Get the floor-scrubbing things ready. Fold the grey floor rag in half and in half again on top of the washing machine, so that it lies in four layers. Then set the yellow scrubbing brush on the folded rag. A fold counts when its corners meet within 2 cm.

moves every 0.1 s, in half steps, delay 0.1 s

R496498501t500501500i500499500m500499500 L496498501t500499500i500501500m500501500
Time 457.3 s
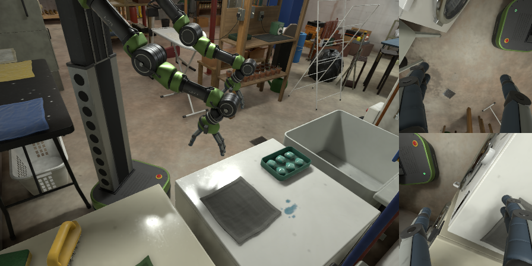C535 R516660453500600500594500467126t500425646i512574647m488574647e456574474 L553660557500600500406500533126t500575645i512426647m488426647e493574578

R507492490496508496500t500509500i500491500m500491500 L511492492501494493500t500491500i500509500m500509500
R524486473487518487500t500512500i500488500m500488500 L535482476501486482500t500488500i500512500m500512500
R544474451477534480500t500511499i500489499m500489499 L562466455502472467500t500489500i500511500m500511500
R557462432472548474500t500510499i500490499m500490499 L582448435503458458500t500489500i500511500m500511500
R563448421469560472500t500511500i500489500m500489500 L588432421503446455500t500489500i500511500m500511500
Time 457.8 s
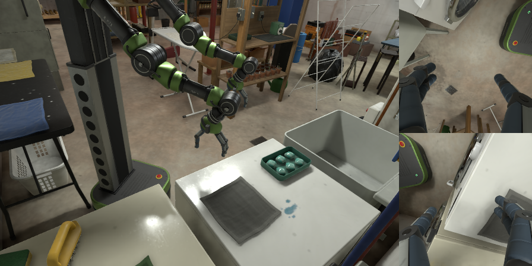C535 R521658448506599492589491456105t500438646i512560647m488560647e456574474 L560657553511599502403510524107t500562646i512439647m488439647e494572577

R560440415470566473500t500512500i500488500m500488500 L587418411500440455500t500489500i500511500m500511500
R550434417473570476500t500512500i500488500m500488500 L574408407497434460500t500489500i500511500m500511500
R541430420476574476500t500512500i500488500m500488500 L558402405493430467500t500489500i500511500m500511500
R530426422480576477500t500512500i500488500m500488500 L541396403490426473500t500489500i500511500m500511500
R522424428485576479500t500502500i500499500m500499500 L526392401487426479500t500489500i500511500m500511500
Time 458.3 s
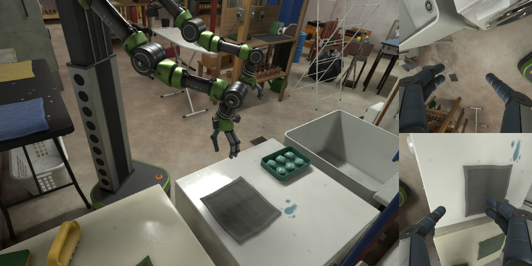C535 R533645430513593467555465424070t500456645i512543647m488543647e457571469 L577640534535593513409537481073t500545646i512456647m488456647e496566569

R514422435487576482500t500509499i500493499m500493499 L509392398484424487500t500489500i500512500m500512500
R507422439492578483500t500504500i500496500m500496500 L496390394482424493500t500488500i500512500m500512500
R504422445496578484500t500505500i500495500m500495500 L482390391479426498500t500496499i500503499m500503499
R500422449499580484500t500508499i500494500m500494500 L471394388476428501500t500486497i500510498m500510498
R499422456503580483500t500517496i500487498m500487498 L462396388475432506500t500496499i500503499m500503499
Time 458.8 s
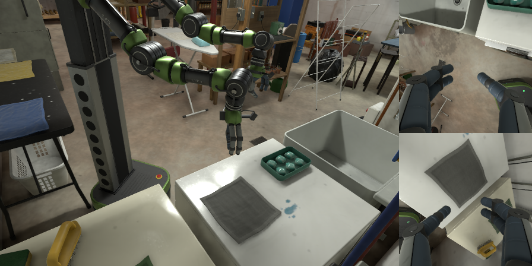C535 R536630416503590456503455411054t500464645i512535646m488535646e457569465 L578618512533592522436538434045t500531645i512469646m488469646e498558559

R496424465506578483500t500499500i500499500m500499500 L457398388473434510500t500488497i500510498m500510498
R494422469509578483500i500503501m500503501 L450400389470438515500t500502501i500499501m500499501
R494422475511578483500i500506501m500506501 L447402389470442518500i500499501m500499501
R497422480514578480500t500496501 L442402391470446521500
R500422483517576480500 L440404394469450522500t500503501
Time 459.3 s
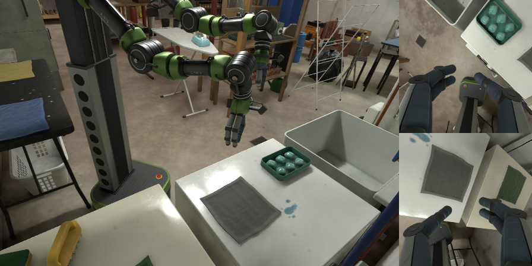C535 R535614408490592463449463422051t500465645i512533647m488533647e457565460 L569598488516598515471519406035t500526645i512474646m488474646e497551550

R503420489520574480500 L444414406473456521500
R506418492524574479500 L452430426477466520500
R510416496526572477500 L468452453484478513500
R514414500528570475500
R514422503528562477500
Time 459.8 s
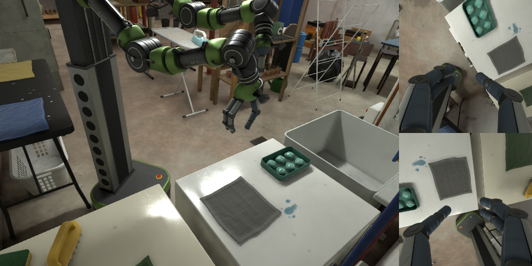C535 R537598406490598484412484456053t500464645i512534647m488534647e457562455 L559583471501600501495501400037t500528646i512474646m488474646e496545544

R511436503524550482500
R507456504517532486500
hold
hold
R499494504500502500500
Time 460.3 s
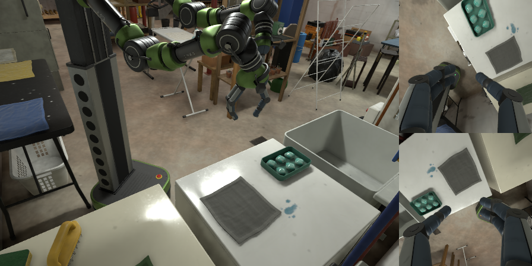C535 R539588406499600499402498481053t500464645i512534647m488534647e456561451 L559582470500600500496500400037t500528646i512474646m488474646e495545544

hold
hold
R499498504500500500500
hold
L494496506
L494496508
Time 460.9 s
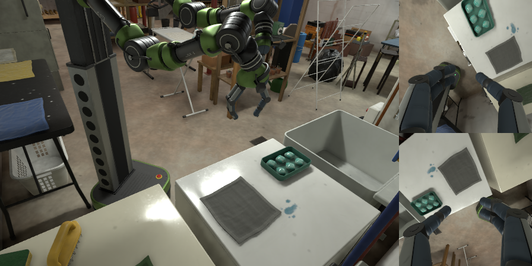C535 R539588406498600500402498482053t500464646i512534647m488534647e456561451 L559583470500600500496500400037t500528646i512474646m488474646e495545544

L494496508
hold
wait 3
R497500503 L497500503
R497506503e504502499 L497506503e504498499
R497516503e504512499 L497514503e504506499
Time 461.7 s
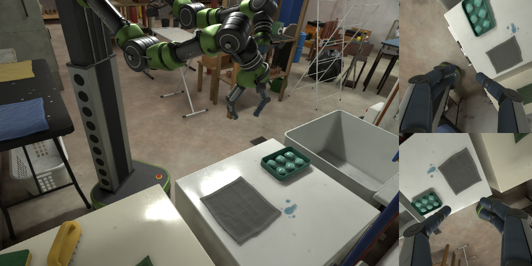C535 R539588406498600500402498482053t500464646i512534647m488534647e456561451 L559582471500600500496500400037t500528646i512474646m488474646e495546544

R499526504e504522499 L497526506e504518499
R499534504e504532499 L499536504e504528499
R499544504e504540499 L499544504e504538499
R499552504e504548499 L499554504e504544499
R497560503e501552499 L497560503e503548500
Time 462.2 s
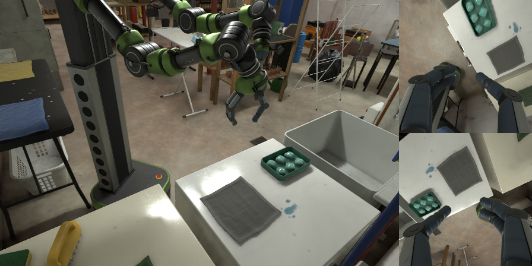C535 R539594406498600500402498482053t500464645i512534647m488534647e456566451 L559588471500600500496500400037t500528646i512474646m488474646e495551544

R497560503e501552499 L496562504e503548500
R497556503e503548497 L496556504e504546499
R499550504e504546499 L496552504e504544499
R499550504e504546499 L497550506e504542499
R499548504e504544499 L499548504e504542499
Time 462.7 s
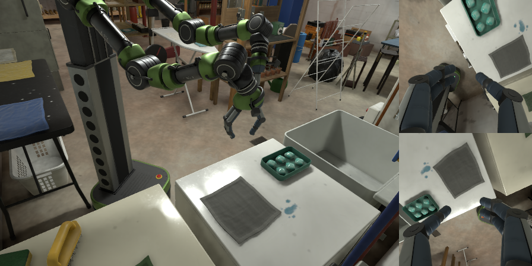C535 R539606406498600500402498482053t500464645i512534647m488534647e456578451 L559601471500600500496500400037t500528646i512474646m488474646e495563544

R497550503e504546499 L499550504e504542499
R497548503e504546499 L497548503e504542499
R497548503e504546499 L497548503e504542499
R499546504e504546499 L497546503e504542499
R499550504e504546499 L496550504e504544499
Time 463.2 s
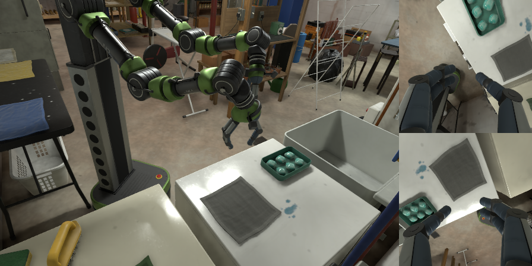C535 R539616406498600500402498482053t500464645i512534647m488534647e456588452 L559610471500600500496500400037t500528646i512474646m488474646e495573544

R499546504e504544499 L497548506e504542499
R497548503e504544499 L497548506e504542499
R497546503e503544497 L499548504e504540499
R497548503e503544497 L497548503e504540499
R499544501e506542497 L497546503e504540499
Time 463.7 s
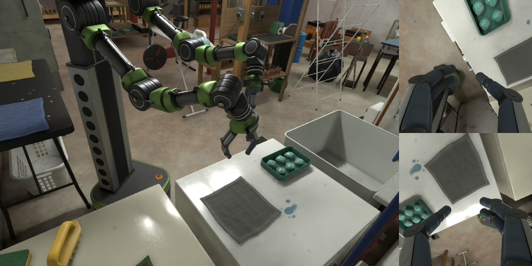C535 R539627406498600500402498482053t500464645i512534647m488534647e456599452 L559622471500600500496500400037t500528646i512474646m488474646e495584544

R500544503e506544497 L497544503e504540499
R500548503e504546499 L497548503e504544499
R499550504e504548499 L499550504e504544499
R497550503e504548499 L499550504e504544499
R497550503e503548497 L499550504e504544499
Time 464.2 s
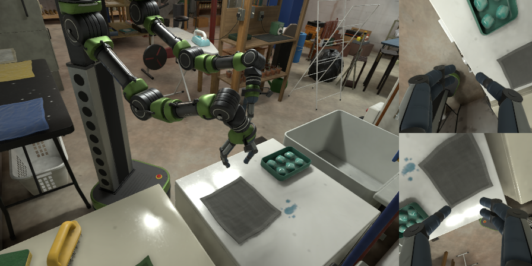C535 R539638406498600500402498482053t500464645i512534647m488534647e456609451 L559632471500600500496500400037t500528646i512474646m488474646e495594544

R497550503e503548497 L497552503e504544499
R499548504e504546499 L497550503e504544499
R499548504e504546499 L497548503e504544499
R499550504e504548499 L497550503e504544499
R497550503e503548497 L499550504e504544499
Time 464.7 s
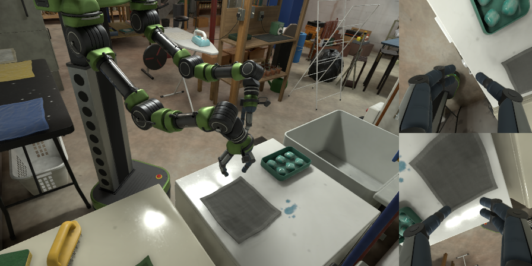C535 R539647406498600500402498482053t500464645i512534647m488534647e456620451 L559642471500600500496500400037t500528646i512474646m488474646e495605544

R499550501e503548497 L499550504e504544499
R499550501e503548497 L499550504e504546499
R499550501e504548499 L497550503e504546499
R499550504e504548499 L497552503e504546499
R499548504e504548499 L497548503e504544499
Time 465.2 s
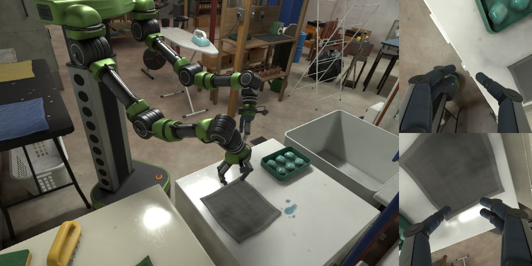C535 R539659406498600500402498482053t500464645i512534647m488534647e456631451 L559654471500600500496500400037t500528646i512474646m488474646e495616544

R499542504e506546497 L497542503e504544499
R497532503e506538497 L497532503e504536499
R499520501e506526497 L499522504e504524499
R499510501
hold
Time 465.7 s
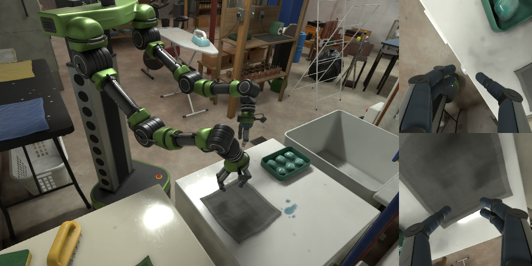C535 R539668406498600500402498482053t500464646i512534647m488534647e456640451 L559662471500600500496500400037t500528646i512474646m488474646e495625544

hold
L497500503
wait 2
R499500504t500505500i500495500m500495500
R499504504
R497508503t500505500i500495500m500495500
